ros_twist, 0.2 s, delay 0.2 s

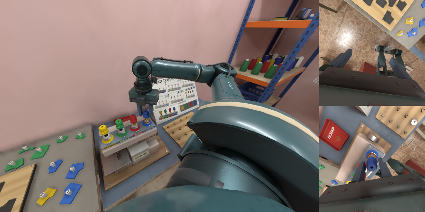R 360 -311 1021, 0 1 -100, -89 -45 0, 38. L 323 329 1112, 0 0 -100, 0 -100 0, 110. Base. Head -51 37. Camera 84 -67 1340, 50 -62 -60, -78 -63 0

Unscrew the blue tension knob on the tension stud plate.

right_twist: {linear: {x: 0.000, y: 0.001, z: 0.002}, angular: {x: 0.00, y: 0.00, z: -1.90}}
right_gripper: {position: 0.038}
left_twist: {linear: {x: 0.000, y: 0.000, z: 0.000}, angular: {x: 0.00, y: 0.00, z: 0.00}}
left_gripper: {position: 0.110}
cmd_vel: {linear: {x: 0.000, y: 0.000}, angular: {z: 0.00}}
head: {pan: 0.00, tilt: 0.00}
